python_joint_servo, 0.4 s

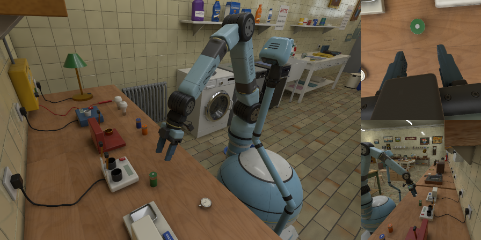R joints -82 20 18 112 -15 27 13, 86 645 138, -4 38 -92, 99 11 0, 52. Camera -426 943 634, 70 -51 -49, -57 -82 4
arm.servo_j([-1.424, 0.352, 0.318, 1.957, -0.264, 0.469, 0.234])
arm.gripper.move(0.052)

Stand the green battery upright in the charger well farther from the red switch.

arm.servo_j([-1.489, 0.483, 0.259, 1.898, -0.330, 0.401, 0.295])
